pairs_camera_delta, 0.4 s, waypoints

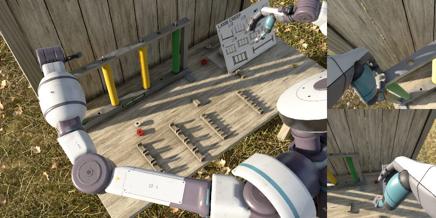R 406 -337 1356, -43 61 66, -19 -78 60, 51, tips 22 22 153, 34 93 155, 9 93 155. L -435 -127 1307, 3 60 80, 57 65 -51, 13, tips 25 -35 133, 26 -79 135, 9 -56 78. Base. Camera 1326, -4 -60 -80

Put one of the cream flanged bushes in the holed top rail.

R: position x=+0 y=+0 z=+0 grip=-1 thumb thumb_x=+0 thumb_y=+0 thumb_z=+0 index index_x=+0 index_y=+0 index_z=+0 middle middle_x=+0 middle_y=+0 middle_z=+0 | L: position x=-1 y=+0 z=+0 grip=+1 thumb thumb_x=+0 thumb_y=+1 thumb_z=+0 index index_x=+0 index_y=-1 index_z=+0 middle middle_x=+0 middle_y=+0 middle_z=+0 | base forward=+0 left=+0 turn_left=+0.0
